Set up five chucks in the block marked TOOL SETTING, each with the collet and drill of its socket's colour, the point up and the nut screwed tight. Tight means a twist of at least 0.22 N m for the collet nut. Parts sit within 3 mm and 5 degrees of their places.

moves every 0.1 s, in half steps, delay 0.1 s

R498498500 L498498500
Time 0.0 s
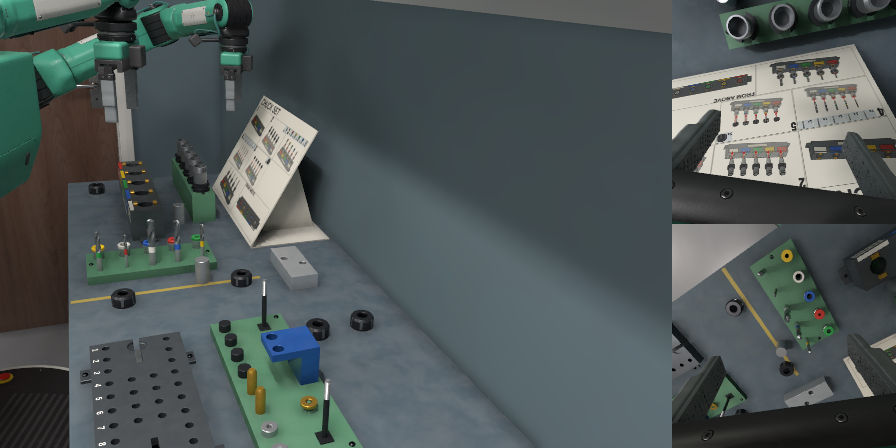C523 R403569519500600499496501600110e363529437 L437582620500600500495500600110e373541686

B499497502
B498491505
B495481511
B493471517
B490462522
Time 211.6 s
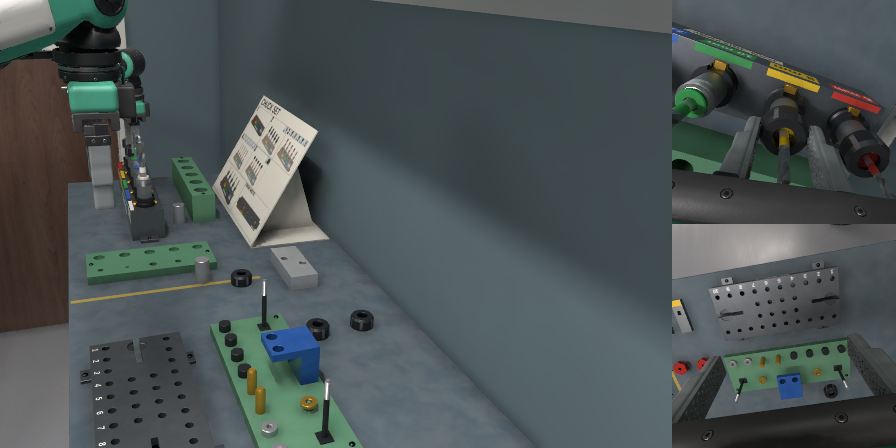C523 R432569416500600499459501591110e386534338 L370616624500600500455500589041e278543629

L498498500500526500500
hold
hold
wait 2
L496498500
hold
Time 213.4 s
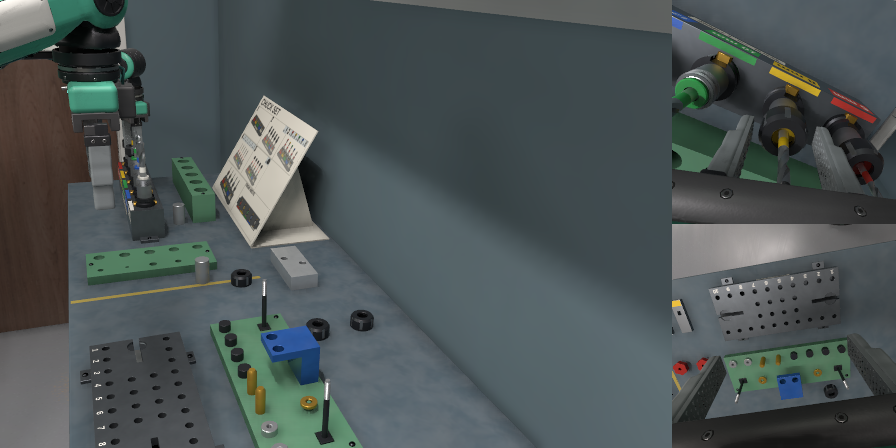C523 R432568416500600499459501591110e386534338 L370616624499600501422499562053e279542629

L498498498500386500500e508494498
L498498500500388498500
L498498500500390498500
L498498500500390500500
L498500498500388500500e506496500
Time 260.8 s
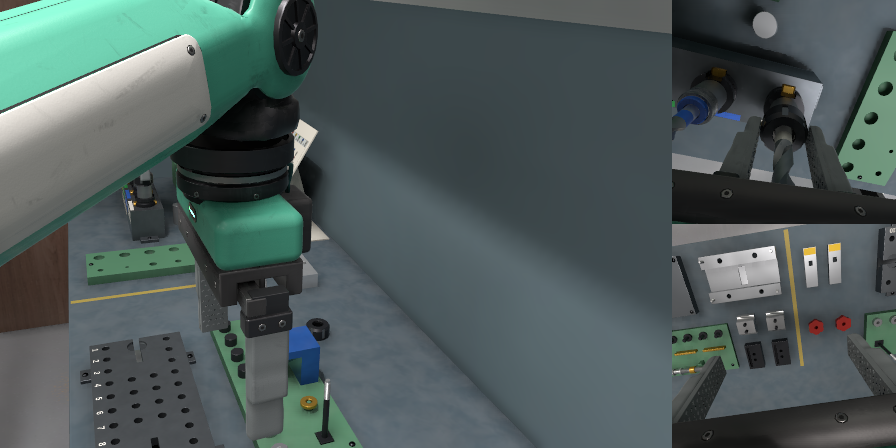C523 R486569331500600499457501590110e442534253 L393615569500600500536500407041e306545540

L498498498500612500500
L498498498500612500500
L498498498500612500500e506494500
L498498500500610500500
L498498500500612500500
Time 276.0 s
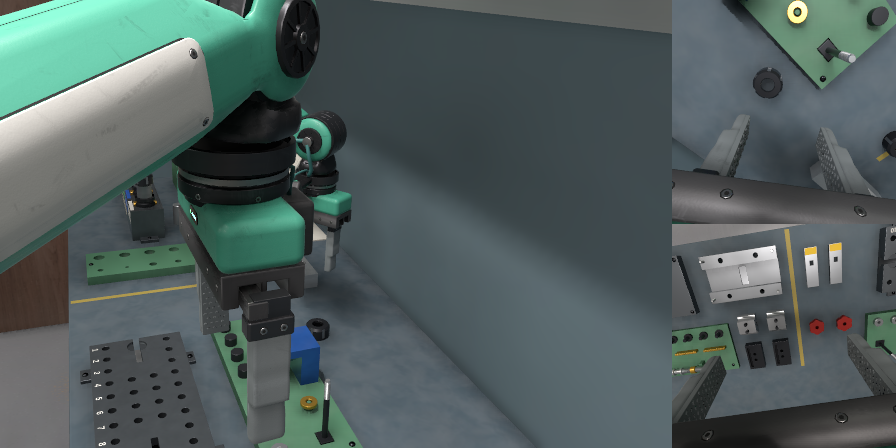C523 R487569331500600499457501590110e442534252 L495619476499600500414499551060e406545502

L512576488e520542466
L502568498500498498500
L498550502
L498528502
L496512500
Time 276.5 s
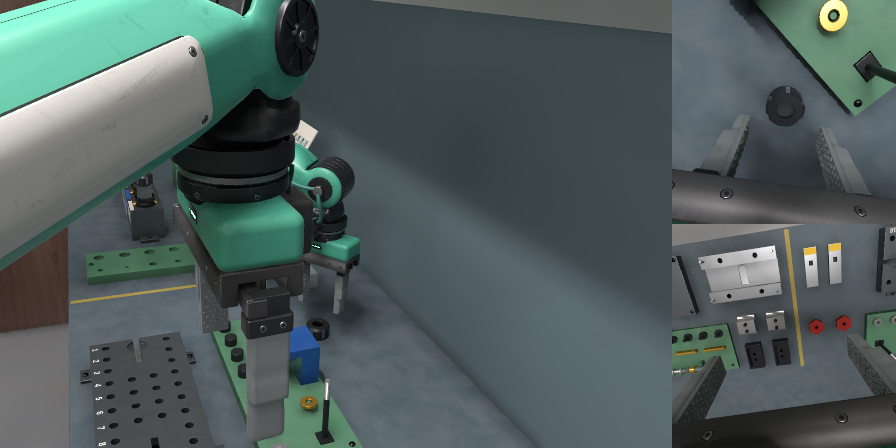C523 R486569331500600499457501590110e442534252 L499636473500600500414500550060e411556494

hold
hold
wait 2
L498498502
L498498504
hold
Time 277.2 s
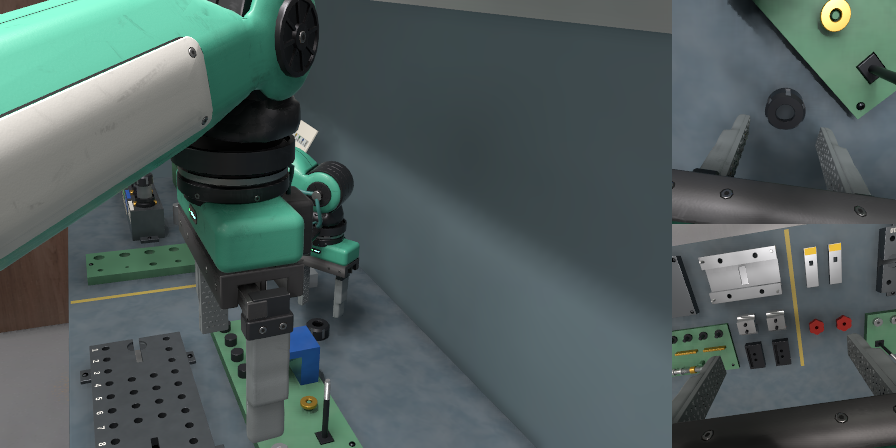C523 R486569331500600499457501590110e442534252 L499637473500600500414500551060e411556494

hold
hold
L494510496
L490522494
L490536492
L494540496
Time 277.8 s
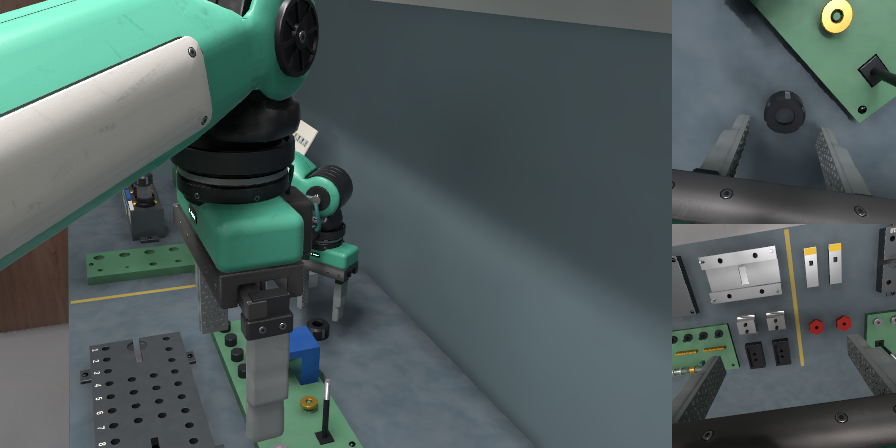C523 R486569331500600499457501590110e442534252 L498640472500600500414500551060e411559494

L496532498
L496520502
hold
hold
L498496500
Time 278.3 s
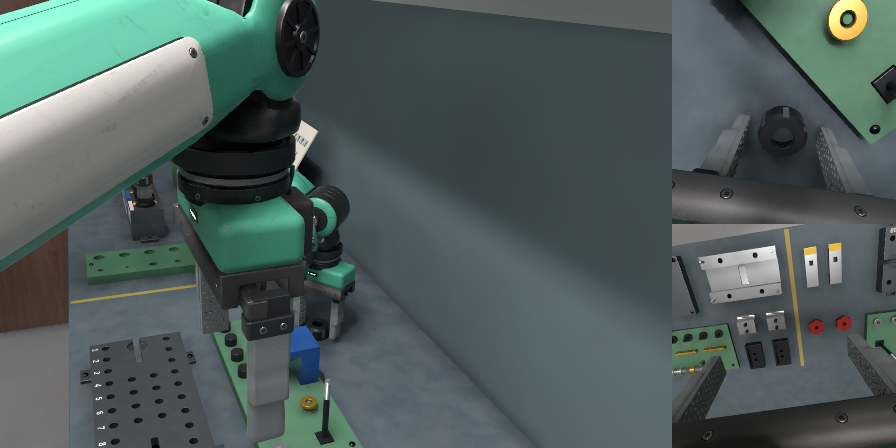C523 R486569331500600499457501590110e442534252 L498647472500600500414500551060e411562493

L498498500
L498498500500500500460
L496498500500500500460
L496498500500500498460
L496498502500500498460
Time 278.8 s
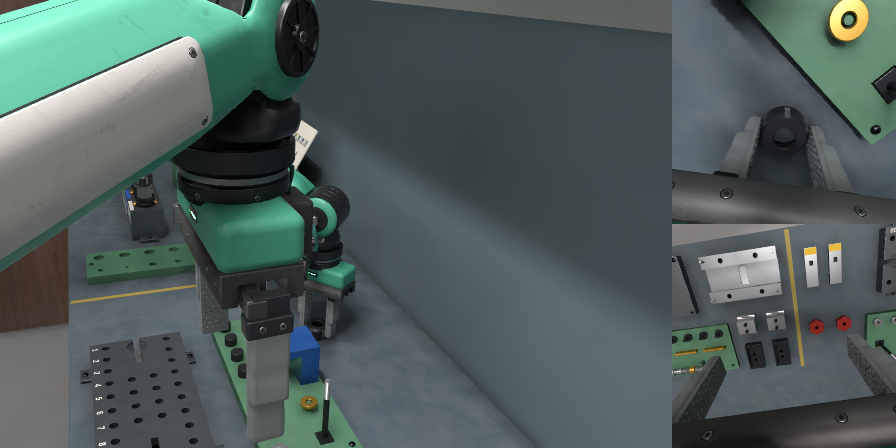C523 R486569331500600499457501590110e442534252 L498647472500600501414500551041e411562492

hold
hold
L498498500
hold
hold
L498482502
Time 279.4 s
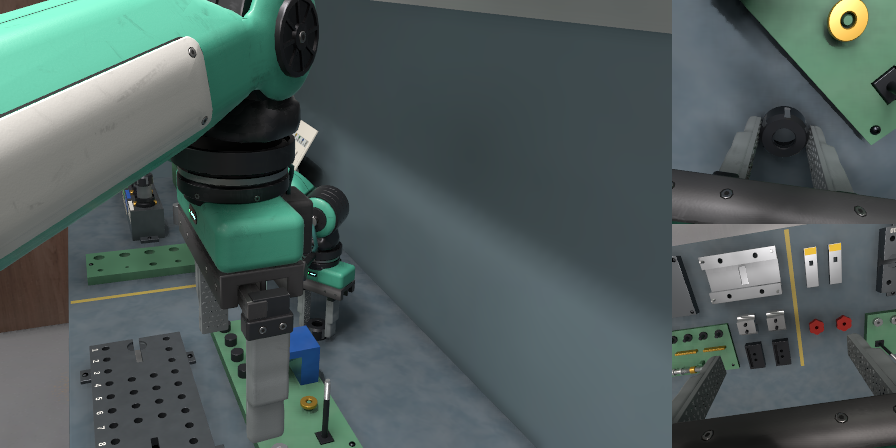C523 R486569331500600499457501590110e442534252 L498647472500600501414500551041e411562493

L498462502500496500500
L496428500500484500500
L492406502500470500500
L486398512500462500500
L472412526500460502500
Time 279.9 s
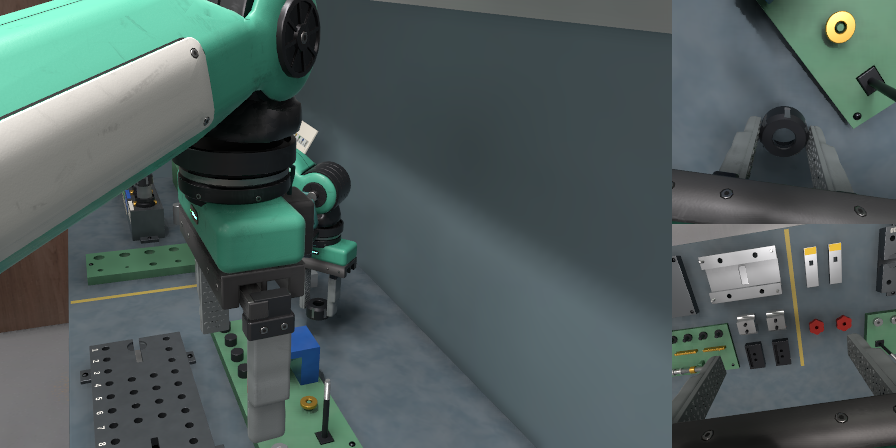C523 R486569331500600499457501590110e442534252 L497631472501600501407500537041e409551498

L452434548500460502500
L436454568500462500500e446462568
L424466580500462500500e434466574
L420468584500462500500e428472572
L420470584500460500500e426474566
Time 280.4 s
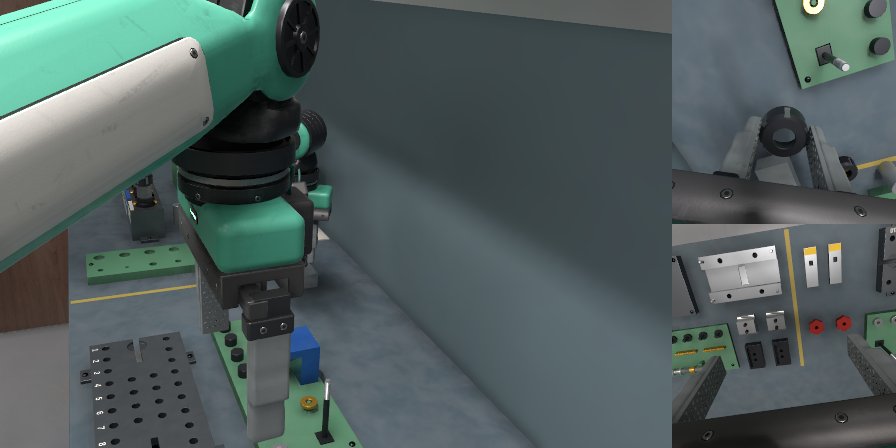C523 R486569331500600499457501590110e442534252 L482617487501600501400501501041e393540516

L422470582498460502500
L422470582498462502500
L420470584500462500500
L420470584500462500500
L418470586500460502500
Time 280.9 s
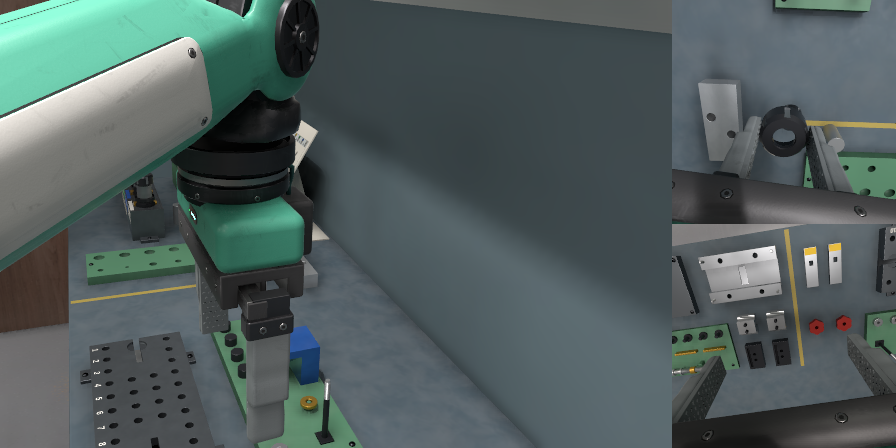C523 R486569331500600499457501590110e442534252 L462609508501600501406501466041e370535531

L420470584500460502500e418486534
L422470582500462500500e416488530
L422468582500462500500e418492526
L420468584500460500500e418496522
L420468584500460500500
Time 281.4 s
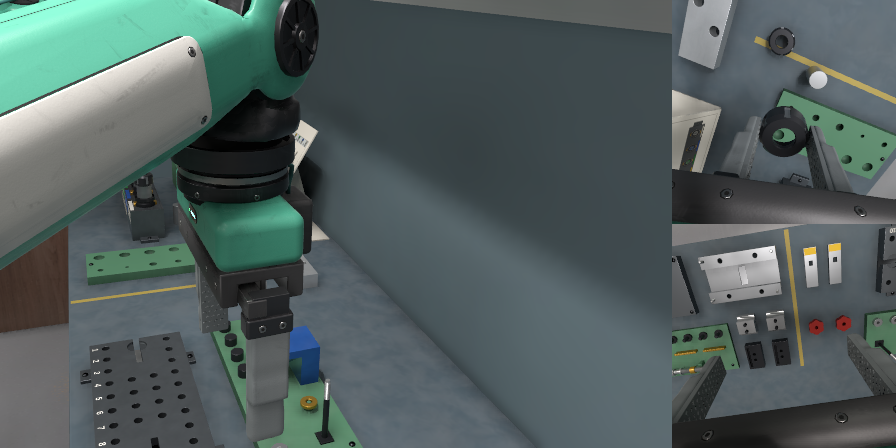C523 R486569331500600499457501590110e442534252 L443603528500600500422500438041e351533537

L420470582500462502500
L422470580502462502500
L422470582502460500500
L422470580500460500500e434504504
L422468580500462500500e442504502
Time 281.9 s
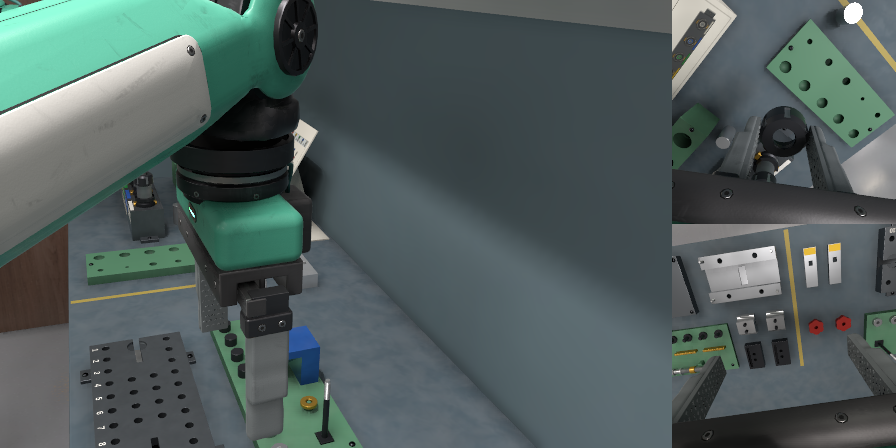C523 R486569331500600499457501590110e442534253 L420594552500600501453501412041e325534541

L422468582500462500500e446506500
L422470580500462502500e450510498
L420468582500460502500e452510496
L424470580502460500500e460506496
L428476574502462500500
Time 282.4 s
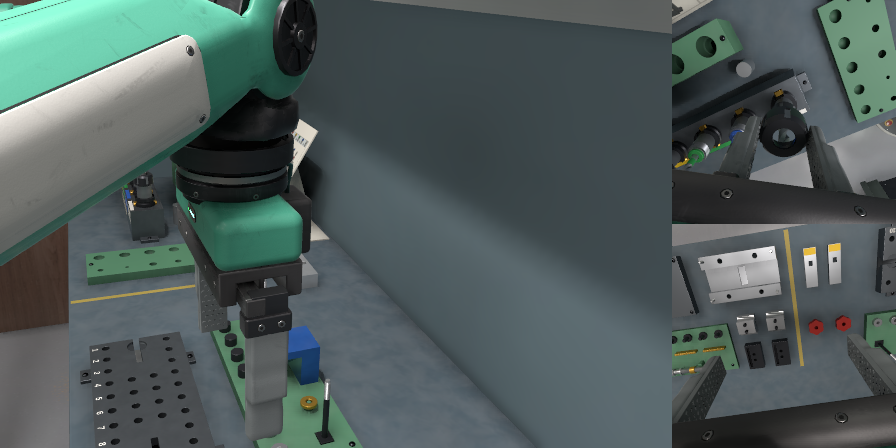C523 R486569331500600499457501590110e442534253 L398587573500600500487500401041e310537540

L436484564500462500500
L452508550500460500500
L468530532500464502500
L484536514502478502500
L496526502
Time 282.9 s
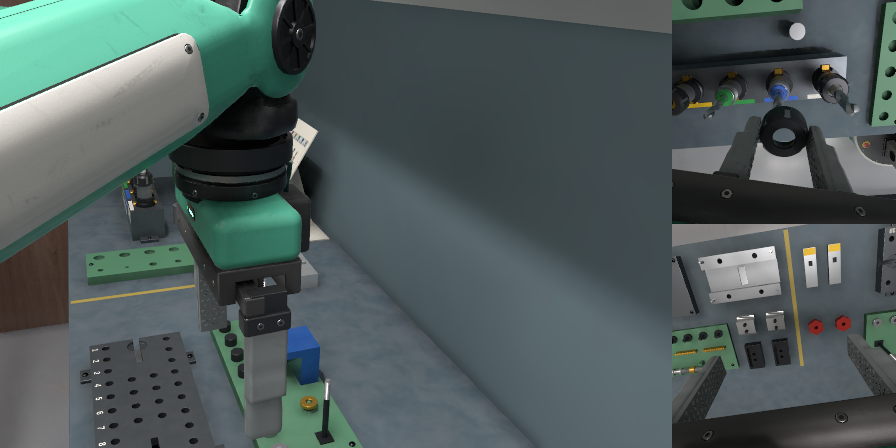C523 R486568331500600499457501590110e442534253 L386588586500600500518500402041e306539539

L498512496
L498500496
hold
hold
hold
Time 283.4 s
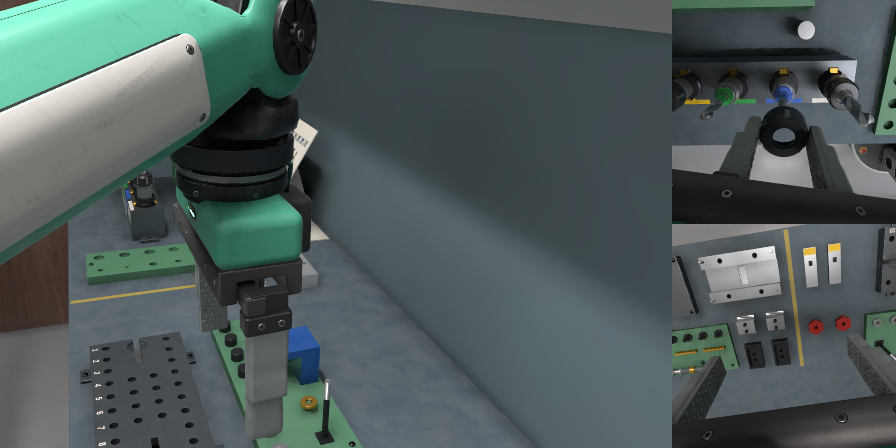C523 R486568331500600499457501590110e442534253 L385592587499600501522501402041e305540539

hold
L500498496
hold
L500498496
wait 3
L498514500
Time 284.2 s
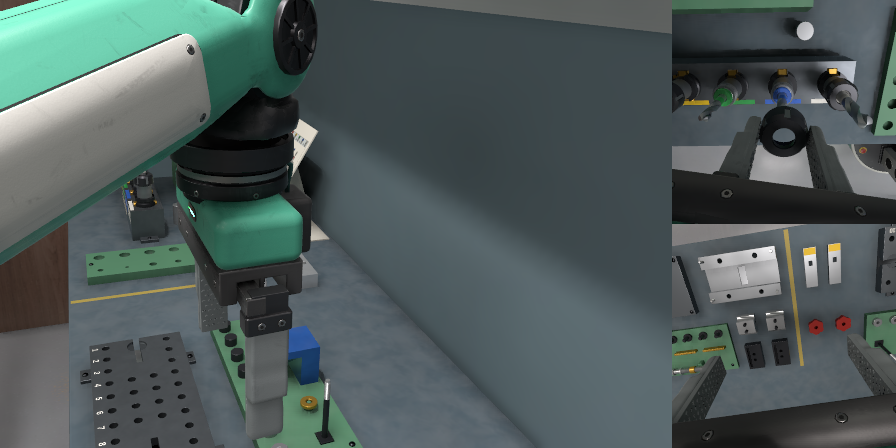C523 R486568331500600499457501590110e442534253 L386592587499600501522501402041e305540539

L498534502
L498552502
L498560500
L498564498
L498560498
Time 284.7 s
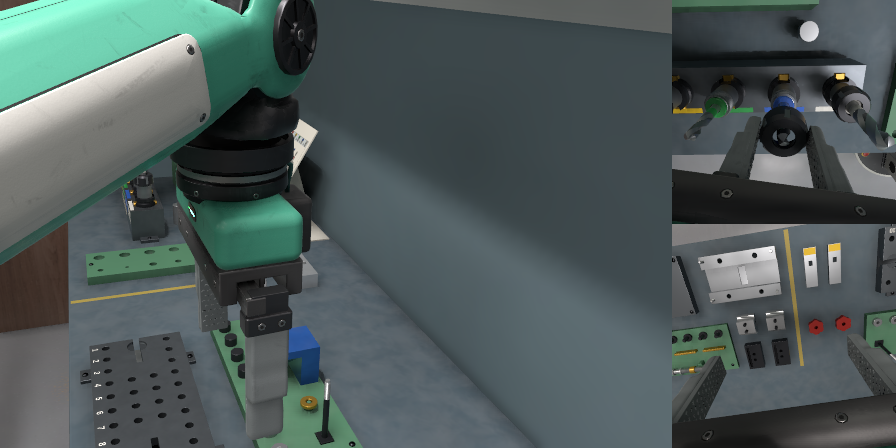C523 R486569331500600499457501590110e442534253 L385604587499600501522501402041e305543540

L498548498
L500534498
L500520498
L498512498
L498506498
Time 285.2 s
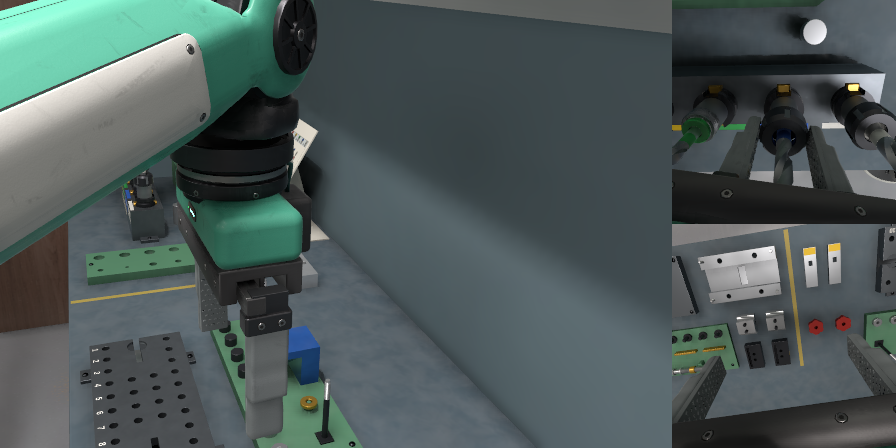C523 R486568331500600499457501590110e442534253 L386614587499600501522501402041e306545540

L498504498
hold
hold
L500504498500540500500e506494500
L500504498500582500500
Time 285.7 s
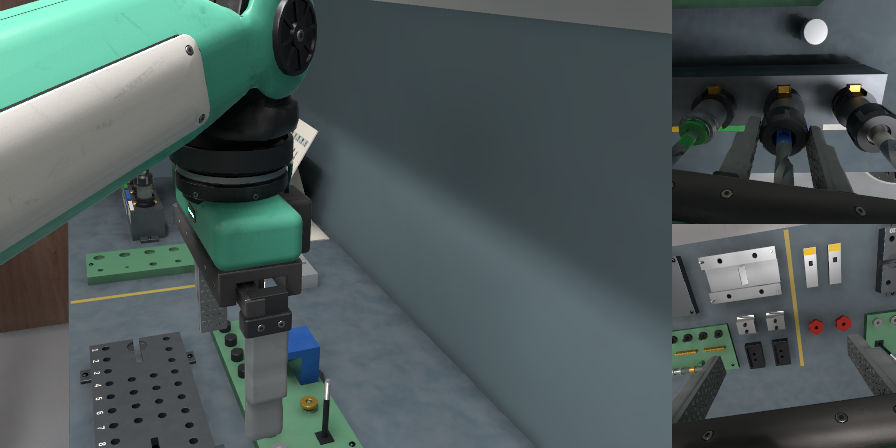C523 R486569331500600499457501590110e442534253 L385615587500600501519501402041e306545540

L500502498500600500500
L500502500500602500500
L498502500500602500500
L500502500500604500500e506496500
L500502500500602500500
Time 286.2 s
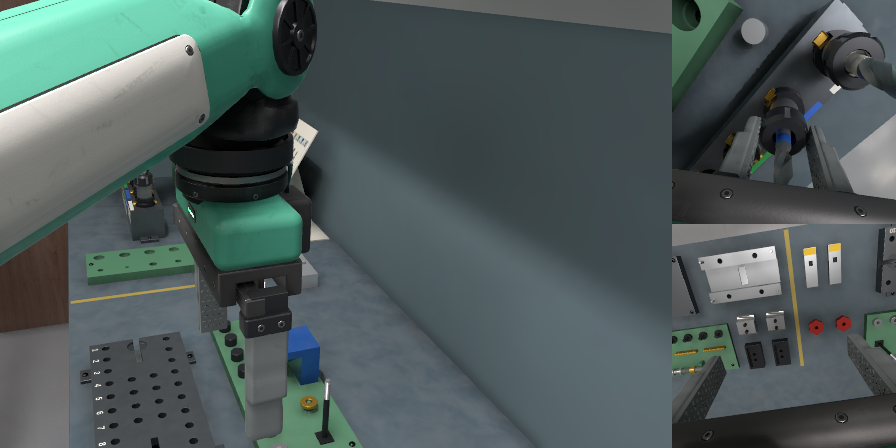C523 R486569331500600499457501590110e442534253 L385615587500600500435500424041e307545540

L500502500500602500500
L500502500500602500500
L500502500502602500500
L500502500502602500500e504496500
L500502500500602500500
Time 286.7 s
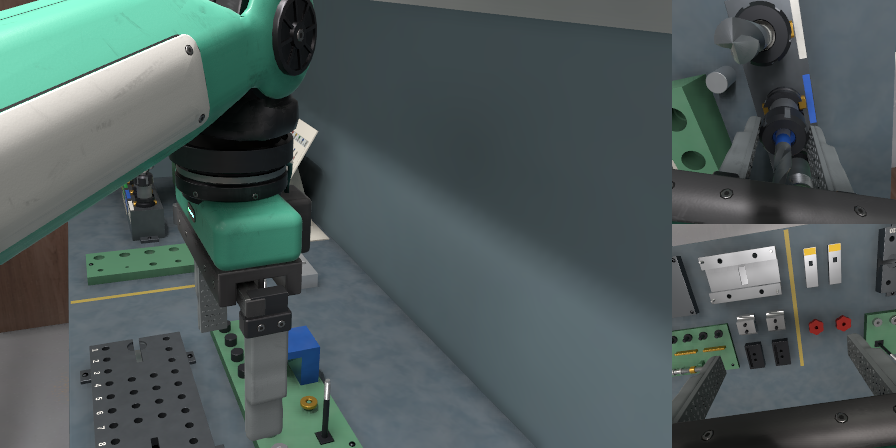C523 R486568331500600499457501590110e442534253 L385615587499600501401499515041e307545540

L502502500500602500500
L502502500500596500500
L502502500500562498500
L500502500500524498500
hold
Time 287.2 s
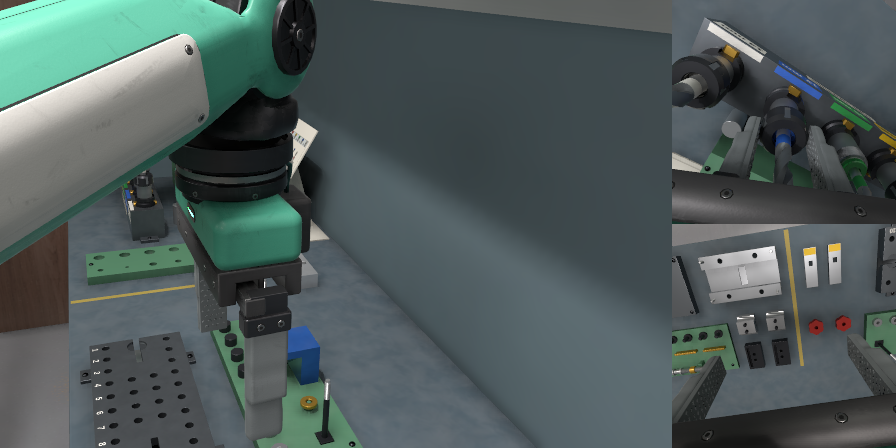C523 R486568331500600499457501590110e442534253 L385615587499600500429499570041e307545540

hold
L500502498500502500512
L500500498500494500500
L500500498500456500500
L498496498500414498500e502494500
L496496498500392498500
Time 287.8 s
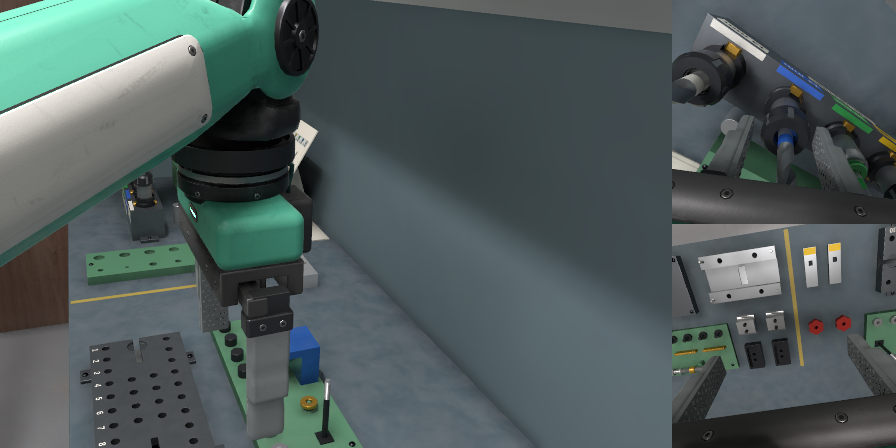C523 R486569331500600499457501590110e442534253 L386616587499600500421499561053e307545540

L496496498500388500500
L498498498500388500500
L500498498500388500500
L498498498500388500500e506492500
L498498498500388500500
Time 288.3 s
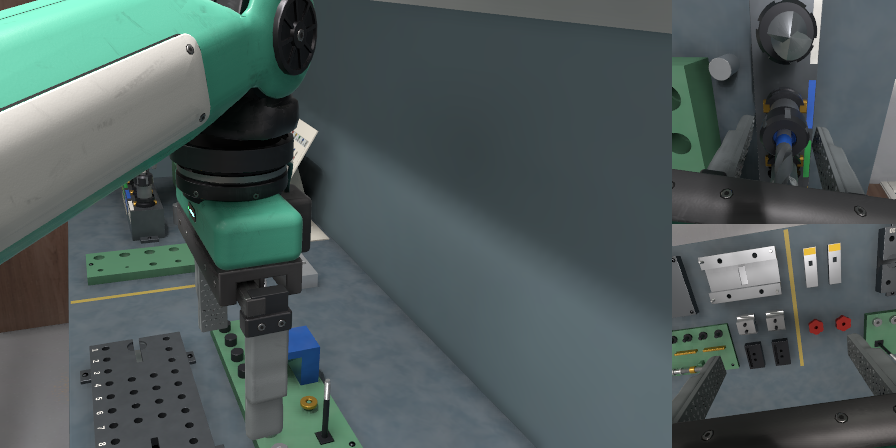C523 R486568331500600499457501590110e442534253 L386616587500600500406500466053e306545540

L500496498500388500500
L498498498500390500500
L498498498500390500500
L498498498500388500500
L498498500500388500500e506492500
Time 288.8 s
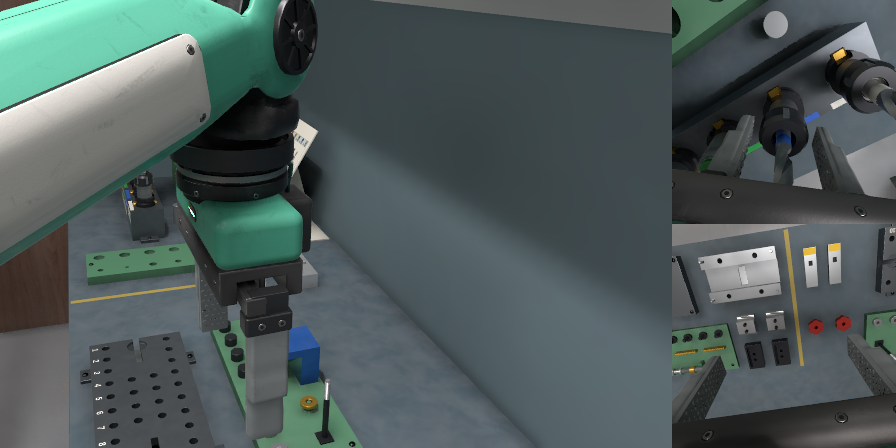C523 R486568331500600499457501590110e442534253 L385616587499600500480500402053e307545540

L498498500502390500500
L500496498502388500500
L498498496500388500500
L498498498500388500500
L498498498500390500500
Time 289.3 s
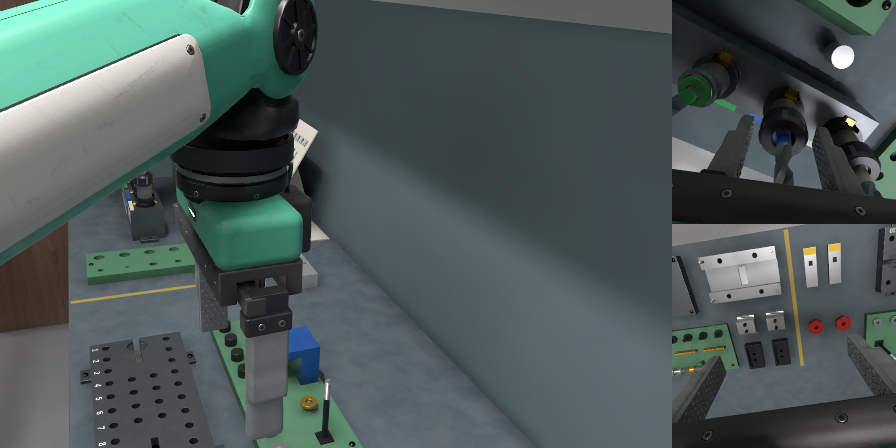C523 R486569331500600499457501590110e442534253 L386615587499600500574501432053e307544540

L498498498500388500500e506492500
L500498498500388500500
L500496498500388500500
L498498498500390500500
L498498500500388500500
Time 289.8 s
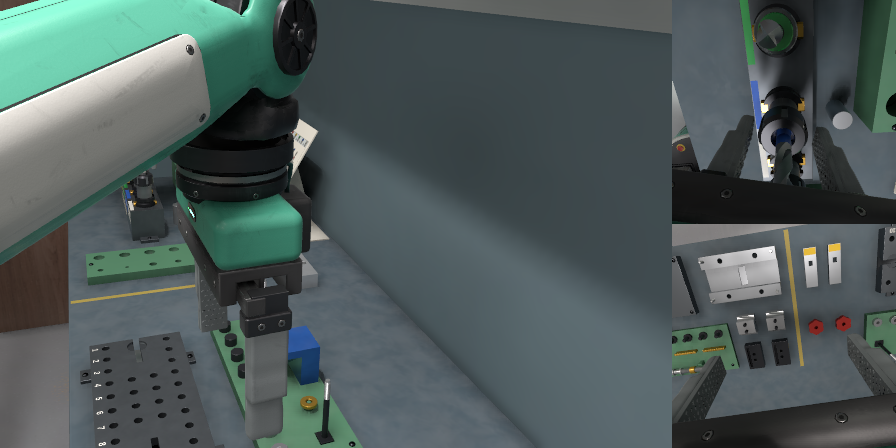C523 R486569331500600499457501590110e442534253 L386615587500600500593500537053e307544540

L498498498500388500500
L498498498500390500500e506492500
L498498498500388500500
L500496498500388500500
L498498498500396500500
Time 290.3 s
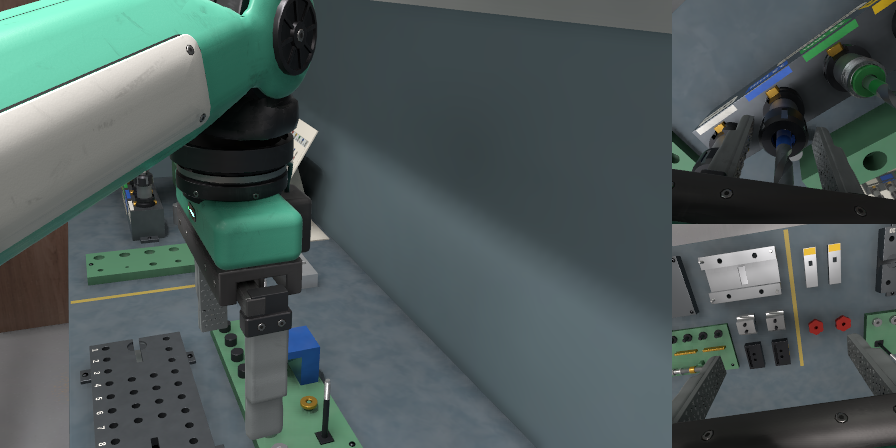C523 R486569331500600499457501590110e442534253 L386615587500600501517500599053e307543540

L498498498500434500500
L498498498500476500500
L498498498500496500500
hold
L498496498500500500460
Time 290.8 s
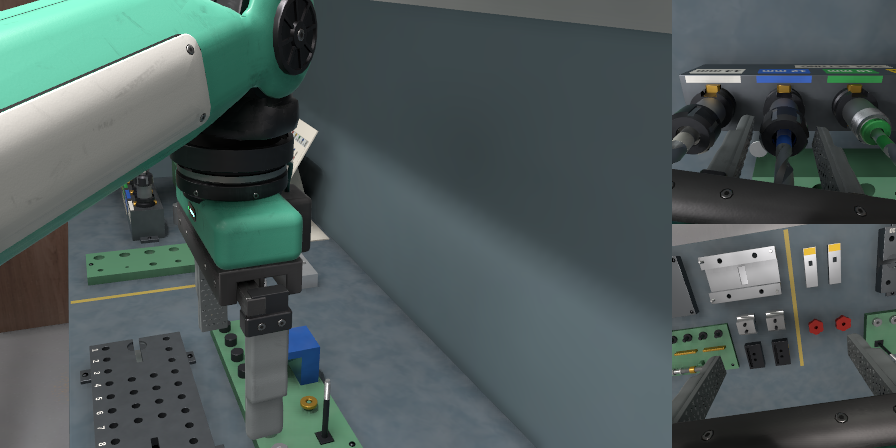C523 R486568331500600499457501590110e442534253 L385616587499600501477499597053e307544540

L498496498500500500460
L498496498500500500460
L498496498500500500490
L498496498500508500490
L498496498500546500490
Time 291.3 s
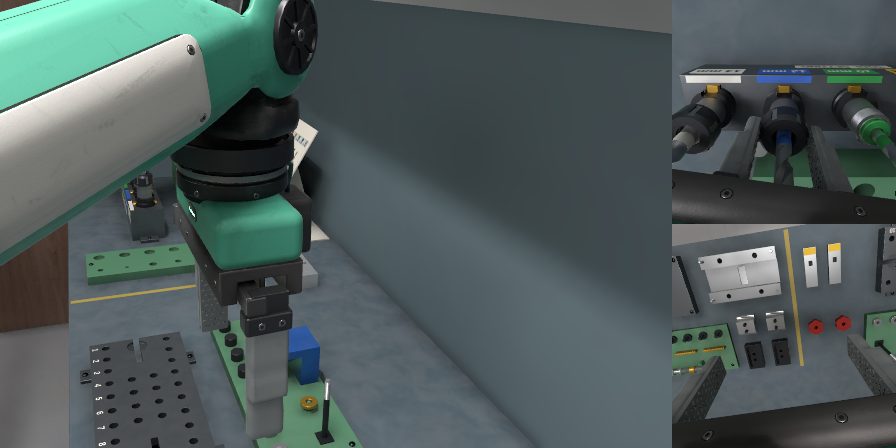C523 R486569331500600499457501590110e442534253 L385615587499600500477500597041e307544540

L498496498500588500500e504496500
L498496498500608500500
L498496498500610500500
L498496498500610500500
L498496498500612500500e506494500
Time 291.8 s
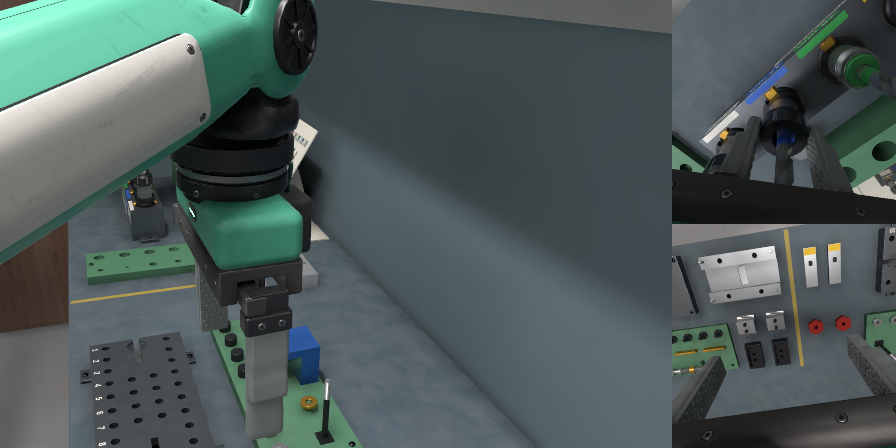C523 R486569331500600499457501590110e442534253 L385616587499600500556500583041e307544540

L498496498500612500500
L498496498500612500500
L498496498500610500500
L498496498500612500500
L498496498500612500500
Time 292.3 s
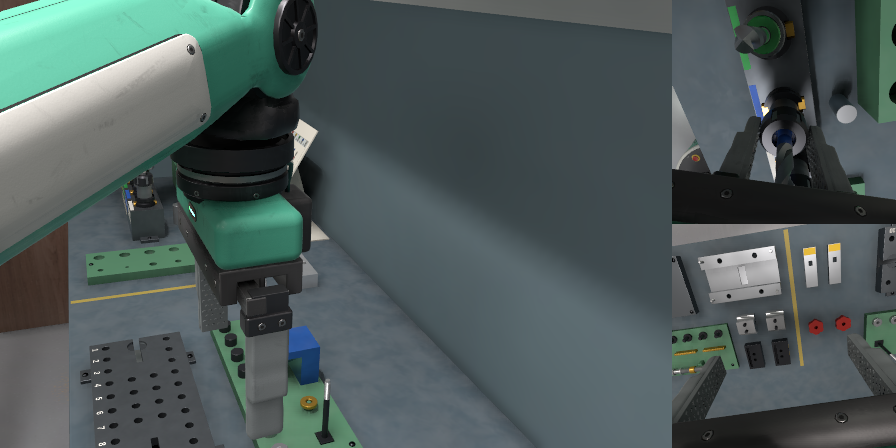C523 R486568331500600499457501590110e442534253 L385616587499600500599501485041e306544540

L498496498500612500500e504498500
L498496498500610500500
L498496498500612500500
L498496498500612500500e506494500
L498496498500612500500
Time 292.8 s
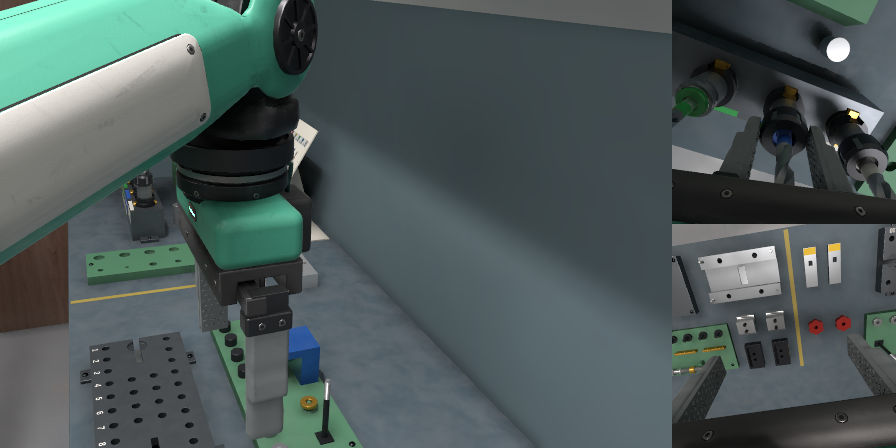C523 R486569331500600499457501590110e442534253 L385616587499600500547501412041e306545540

L498496498500610500500
L496496498500612500500
L496496498500612500500
L498496498500612500500
L498496498500610500500e506494500
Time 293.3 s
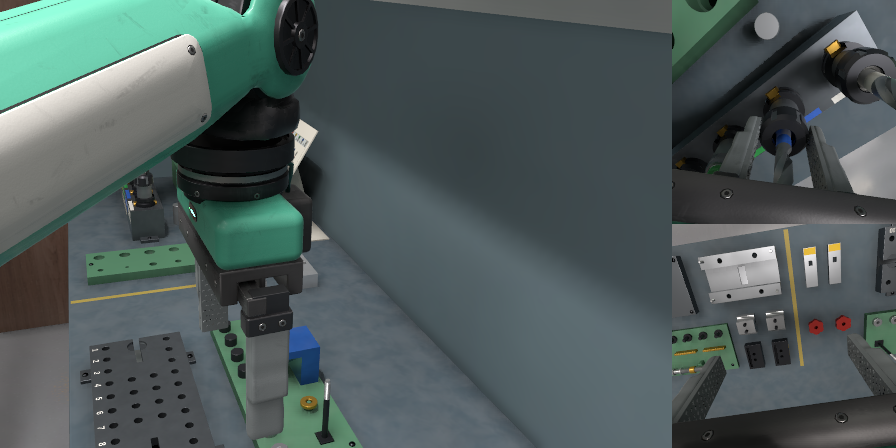C523 R486569331500600499457501590110e442534253 L385616587500600500441500420041e306545540

L498496498500610500500
L498496498500612500500
L498496498500612500500
L498496498500612500500
L498496498500610500500
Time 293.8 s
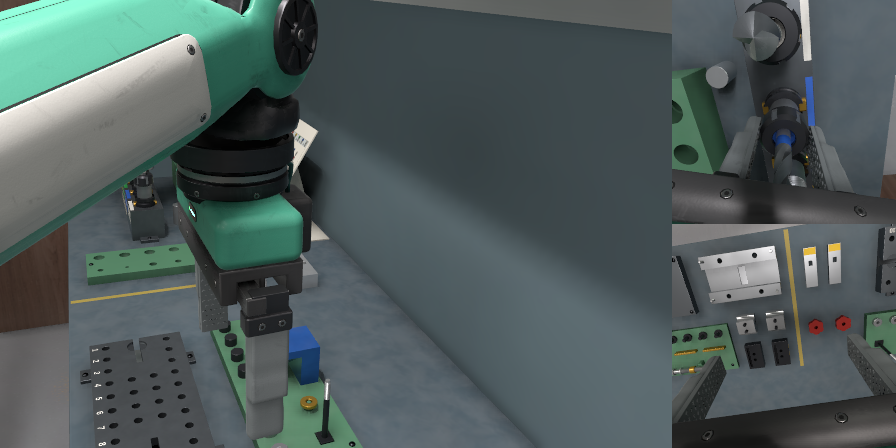C523 R486569331500600499457501590110e442534253 L385616587500600500400500498041e306545540

L498496498500612500500e502494498
L498496498500604500500
L498496498500566500500
L498496498500526500500
hold
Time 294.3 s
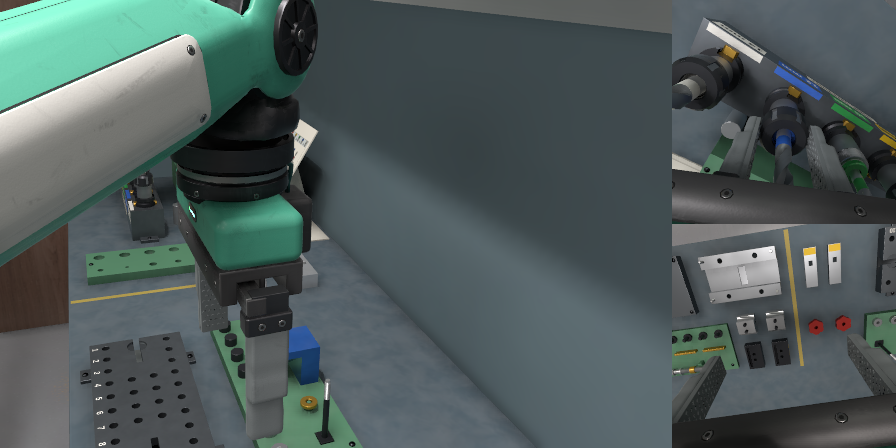C523 R486569331500600499457501590110e442534253 L385616587500600500430499571041e306545540

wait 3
L496494498
hold
hold
L498494498500500500512
hold
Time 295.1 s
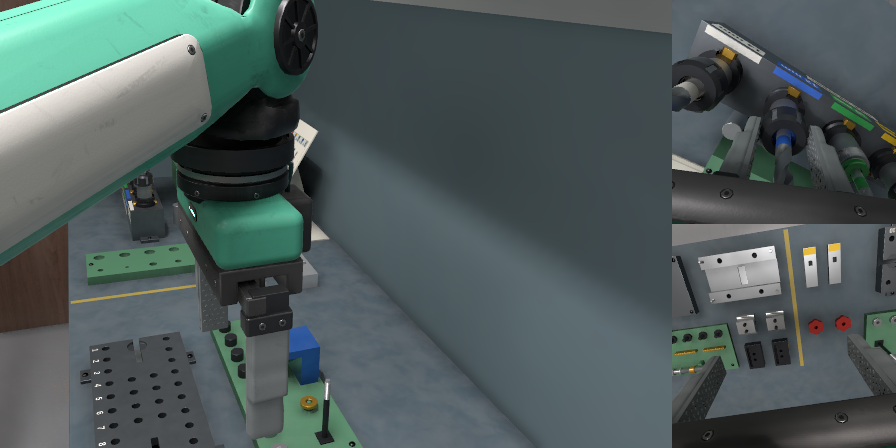C523 R486568331500600499457501590110e442534253 L385616587500600500430500571053e306545540

hold
hold
L500498498500492500500
L498498498500454500500
L498498498500412500500
